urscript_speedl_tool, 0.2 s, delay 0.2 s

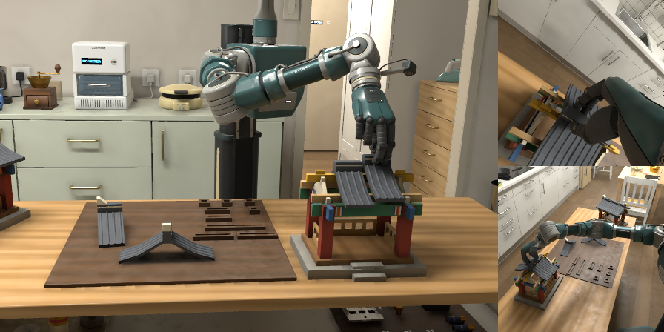R 267 254 1088, 1 100 2, 12 1 -99, 13, tips 16 33 125, 24 61 125, 7 61 125, -10 43 56, -22 42 51. Base. Camera 480, 1 25 97, 100 -3 0

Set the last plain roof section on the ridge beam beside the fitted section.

speedl(in_tool([-0.004, -0.004, 0.018, 0.01, 0.04, -0.02]), a=5)
rq_move(255)
set_thumb([0.000, 0.000, 0.000])
set_index([0.000, 0.000, 0.000])
set_middle([0.000, 0.000, 0.000])
set_ring([0.000, 0.000, 0.000])
set_little([0.000, 0.000, 0.000])
set_base([0.000, 0.000, 0.00])
